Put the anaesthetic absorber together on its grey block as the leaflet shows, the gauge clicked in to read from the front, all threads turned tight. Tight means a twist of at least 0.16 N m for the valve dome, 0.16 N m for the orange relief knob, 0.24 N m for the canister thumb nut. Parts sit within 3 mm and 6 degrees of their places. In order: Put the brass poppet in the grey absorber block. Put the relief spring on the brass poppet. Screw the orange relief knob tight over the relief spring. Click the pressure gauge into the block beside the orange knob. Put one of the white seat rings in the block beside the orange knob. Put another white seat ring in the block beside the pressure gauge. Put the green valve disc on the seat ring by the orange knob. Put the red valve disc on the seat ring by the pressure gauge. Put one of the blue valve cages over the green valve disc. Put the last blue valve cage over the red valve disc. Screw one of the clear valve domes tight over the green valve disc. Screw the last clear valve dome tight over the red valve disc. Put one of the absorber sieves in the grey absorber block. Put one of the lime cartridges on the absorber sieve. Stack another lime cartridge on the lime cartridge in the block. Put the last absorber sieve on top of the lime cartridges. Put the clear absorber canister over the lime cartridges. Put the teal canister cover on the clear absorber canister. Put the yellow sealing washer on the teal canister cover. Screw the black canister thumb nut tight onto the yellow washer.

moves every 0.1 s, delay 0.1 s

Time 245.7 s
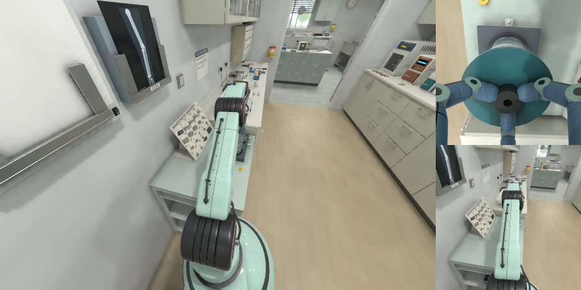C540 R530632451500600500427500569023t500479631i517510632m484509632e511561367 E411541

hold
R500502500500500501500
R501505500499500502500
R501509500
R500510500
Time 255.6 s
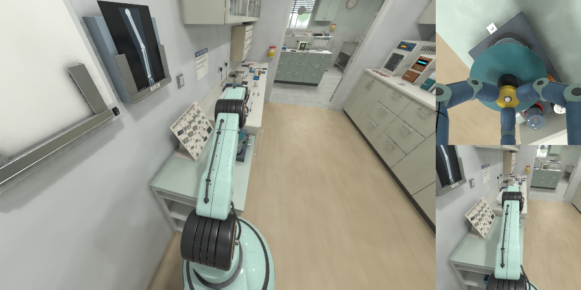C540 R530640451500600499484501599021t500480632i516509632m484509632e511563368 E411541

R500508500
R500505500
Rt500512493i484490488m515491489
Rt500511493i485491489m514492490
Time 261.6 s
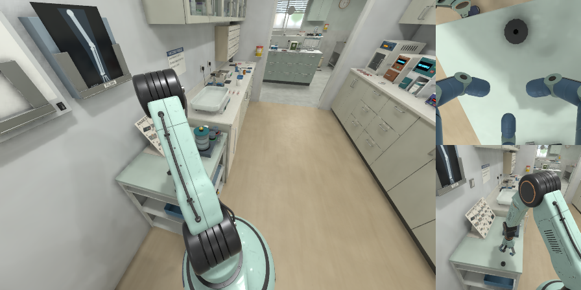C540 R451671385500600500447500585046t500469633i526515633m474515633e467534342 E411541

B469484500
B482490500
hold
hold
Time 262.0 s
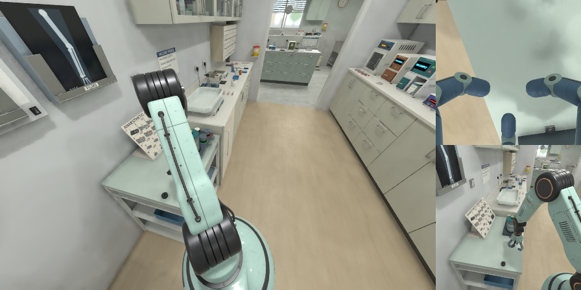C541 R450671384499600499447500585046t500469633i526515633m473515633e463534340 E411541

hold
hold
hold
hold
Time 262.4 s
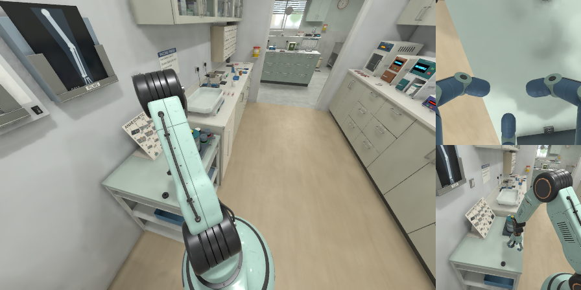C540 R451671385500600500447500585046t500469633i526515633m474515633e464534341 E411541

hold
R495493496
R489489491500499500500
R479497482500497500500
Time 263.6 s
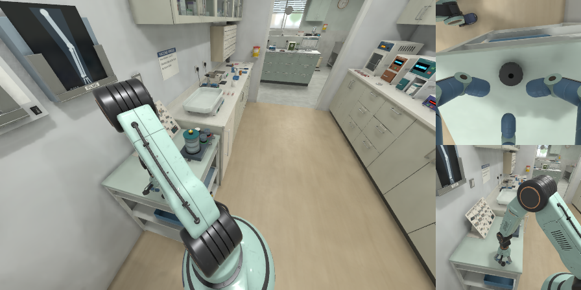C540 R424680363501600500437500578046t500469633i526515633m473515633e445539332 E411541

hold
R500500500
hold
R500501501500499500500
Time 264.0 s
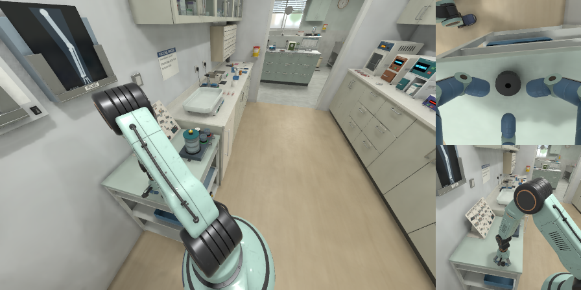C540 R423682362500600500437500578046t500469633i526515633m473515633e444540333 E411541

R501506501500494500500
R501512501500489500500
R500516501500491500500
R500517500500495500500t500504500i497499500m503498500
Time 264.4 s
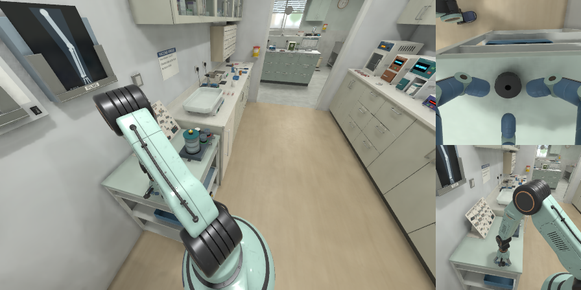C540 R423685362500600500429500571046t500469633i526515633m473515633e442544335 E411541

R500516500t500504499i493496497m507496497
R500513500i498499500m502499500
R500508500t500501500
hold
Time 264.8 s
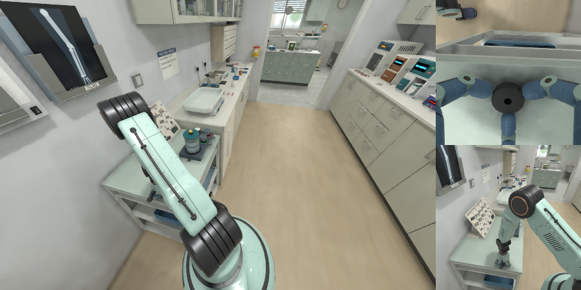C540 R423692362500600500427500569037t500472632i523513632m477513632e440548337 E411541

hold
Rt500505500i496497500m504497500
hold
Rt500504500i496497500m504497500
Rt500499500i499500500m501500500
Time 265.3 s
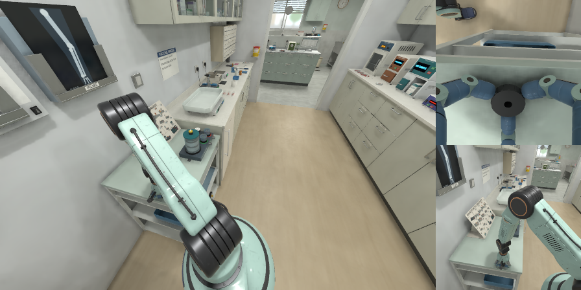C540 R423692363500600500427500569032t500476633i521512633m479512633e440548337 E411541

Rt500506496i490495494m510494494
Rt500513491i481489486m519489486
Rt500518488i476486480m524486479
Ri478487482m523487481
Rt500516491i480488485m520488485
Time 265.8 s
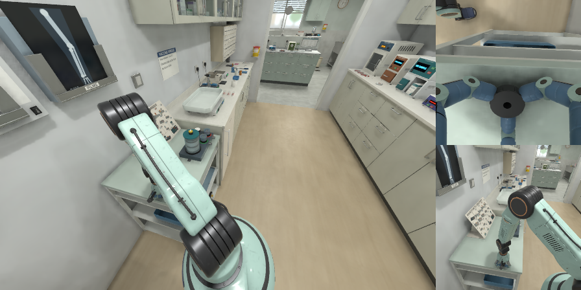C540 R423692362500600500427500569027t500477631i518511631m482511630e440548337 E411541

Rt500512494i485490490m516491491
Rm515491490
R501498500t500512493
R501488502500498500500
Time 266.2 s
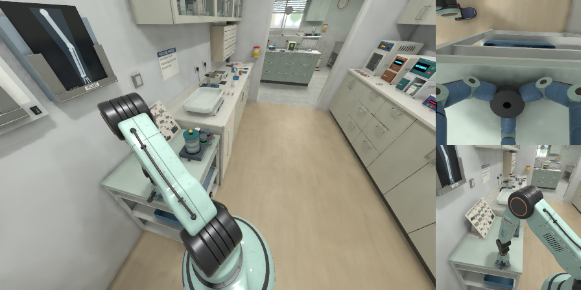C540 R423692362500600500427500569028t500477632i518511631m481511631e440548337 E411541

R502476507500495500500
R507468522500485500500
R512467536500474500500
R514467544500469500500t500514491i483489487m518489487
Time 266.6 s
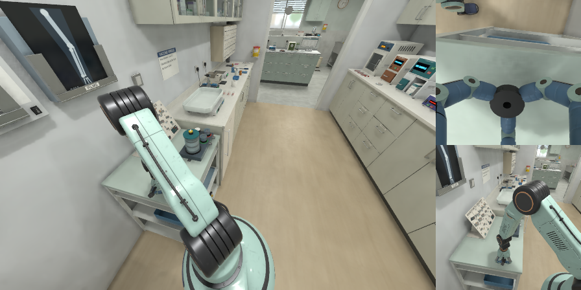C540 R426681369500600501417500555028t500477632i518511631m481511631e448540337 E411541

R515467547500467499500t500516490i481487485m520488485
R515467548500467499500t500518488i479486483m522487483
R515467547501467499500
R515467547501467500500
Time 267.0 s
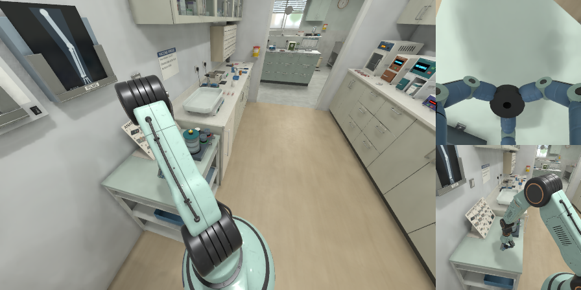C540 R432666390500600501400500509027t500477632i518511631m482511631e458536340 E411541

R516467547501466499500
R516468548501466499500
R515469548500466499500
R516469548500466499500
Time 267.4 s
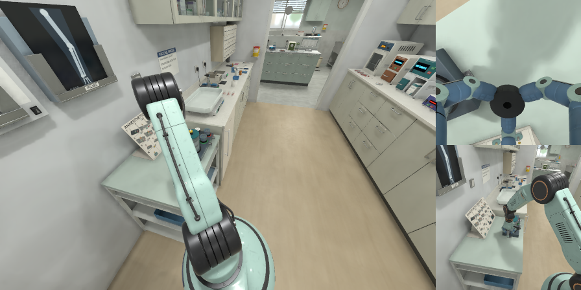C540 R439651411501600502409501458027t500478631i518511631m482511631e464538345 E411541

R516470548501466499500
R516471549501465499500
R516474550500465499500m521486483
R517478551500464499500
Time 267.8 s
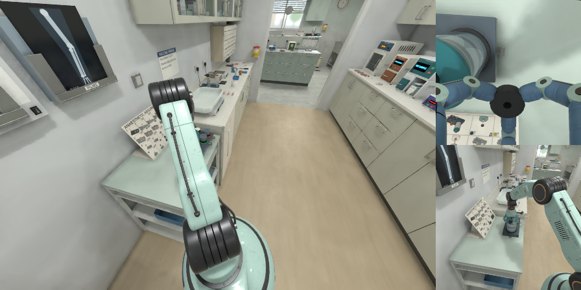C540 R446638432501600502443503418027t500478631i518511631m482511631e469546355 E411541

R517483550501465499500
R512496537501474500500
R507508523501483500500
R503509511501492500500
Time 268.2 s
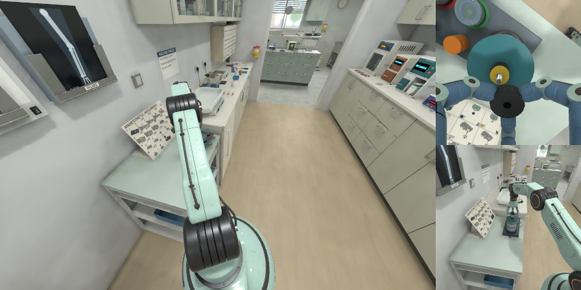C540 R453633451501600503484503401027t500478631i518511631m482511631e472562365 E411541

R500504503t500516489i481486485m519487485
Rt500512492i486488490m514489490
hold
Ri486489490
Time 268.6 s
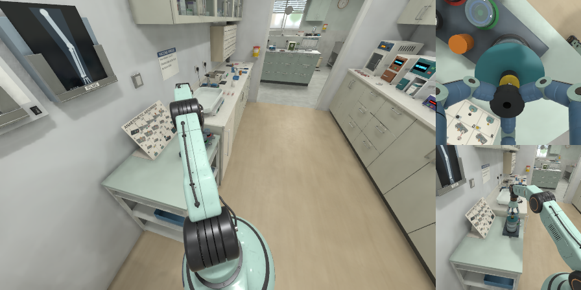C540 R453634452501600504488504401028t500477632i519510631m481510631e472562366 E411541

Rm514490491
R500502499
R500505499500500501500
R500507499
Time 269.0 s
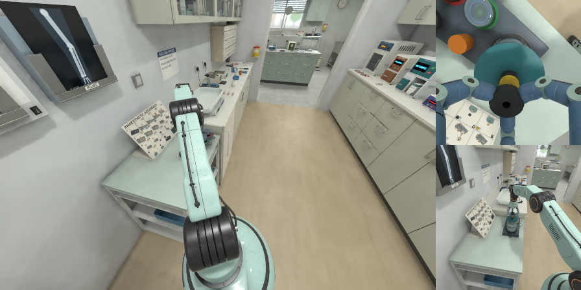C540 R453635452501600504488504401028t500476631i519510631m481510631e472562366 E411541

R500508499
R500508500
R500509500t500514491i485489489m515489489
R500507500t500513492i486489490m514490490
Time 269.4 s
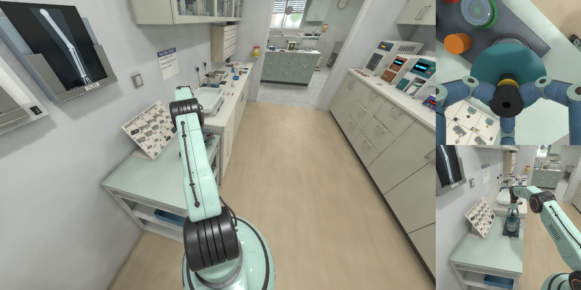C540 R453639452500600503488503401028t500477631i519510631m481510631e472562366 E411541

Rt500514491m515489489
R500502501t500516490i483487487m517488487
Rt500518489i481486485m520487485
Rt500519488i480486484m520486484
R500502501499513500500
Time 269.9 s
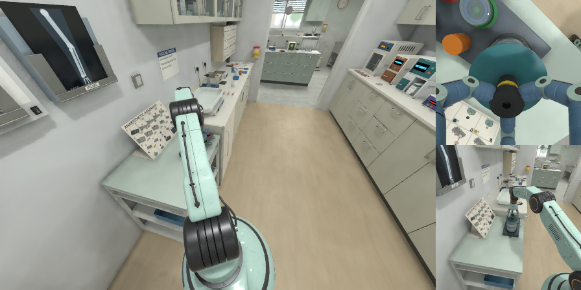C540 R453639452500600504488504401027t500477631i519510631m482510631e472562366 E411541

R500502501499536500500
R499502501500553500500
R499502501500557499500
R500502501500558499500
